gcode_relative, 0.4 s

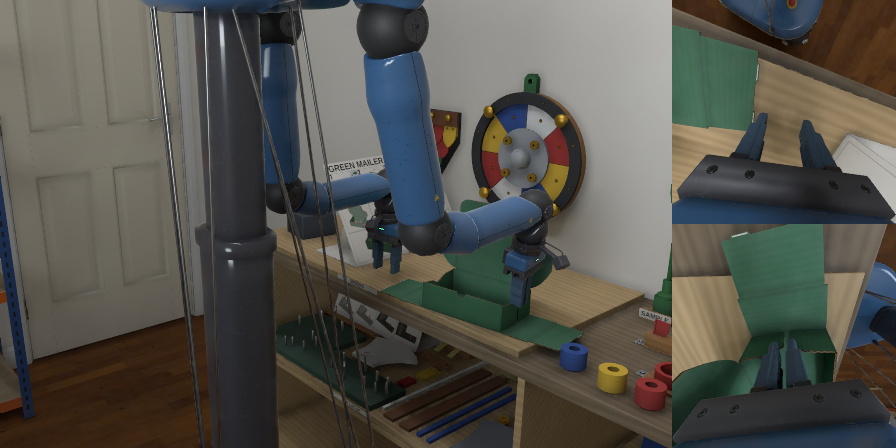R 491 -126 80, 5 16 -99, -95 -29 -9, 11. L 401 260 54, 0 2 -100, -29 96 2, 46. Base. Camera -583 -1170 685, 48 83 -29, 86 -50 0

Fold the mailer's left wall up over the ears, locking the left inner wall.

T1 G91 G1 X0.0 Y0.0 Z0.0 A0.0 B0.0 C0.0 S12.6
T2 G91 G1 X7.4 Y-4.6 Z-24.2 A0.4 B0.0 C0.0 S46.2
